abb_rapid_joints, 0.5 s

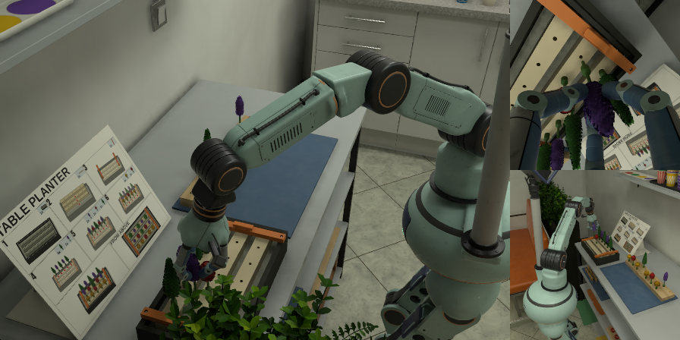R joints -53 50 54 -13 63 47, 453 539 192, 21 8 -97, 96 17 22, 19, tips 0 -17 146, 16 8 146, -15 8 146. Torso joints 309. Base. Camera 80 1215 981, 28 -76 -59, -94 -34 0
MoveAbsJ [-52.5,49.9,53.8,-12.6,62.6,46.6], vmax, fine, tool0;
g_MoveTo 18.8;
Set_thumb [0.0,-16.9,146.2];
Set_index [15.7,8.0,146.4];
Set_middle [-15.4,8.5,146.3];
Set_torso [309.0];
Set_base [0.0,0.0,0.0];

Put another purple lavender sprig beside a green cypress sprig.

MoveAbsJ [-52.8,50.5,55.9,-13.8,59.8,47.9], vmax, fine, tool0;
g_MoveTo 4.1;
Set_thumb [0.0,-8.2,142.5];
Set_index [5.3,1.4,141.3];
Set_middle [-5.4,1.5,141.3];
Set_base [0.1,0.1,0.0];
